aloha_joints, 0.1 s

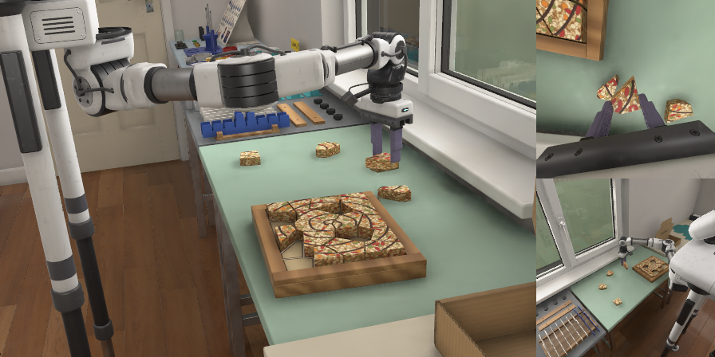R joints 53 95 -92 89 95 -88 16, 800 -80 89, 1 0 -100, -35 94 -1, 46. Torso joints 565. Base. Camera 321 -1262 542, 17 92 -37, 98 -21 -7
[0.917, 1.666, -1.598, 1.550, 1.658, -1.541, 0.275, 0.42, 0.565, 0.000, 0.000, 0.000]

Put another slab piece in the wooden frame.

[1.053, 1.680, -1.592, 1.674, 1.672, -1.536, 0.298, 0.39, 0.564, 0.000, 0.000, 0.000]
